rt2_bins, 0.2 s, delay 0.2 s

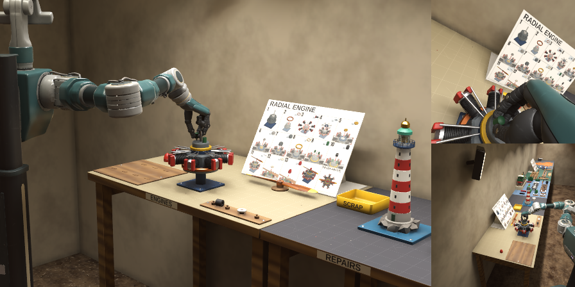R 269 -531 982, 5 1 -100, 70 -71 3, 5, tips 15 35 124, 24 55 126, 6 54 125, -10 43 56, -22 42 51. Base. Camera -1795 -1160 1433, 94 26 -22, 26 -96 0

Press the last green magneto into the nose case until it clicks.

0 128 128 125 128 128 128 255 128 128 128 128 128 127 128 128 128 128 128 128 128 128 128 128 128 128
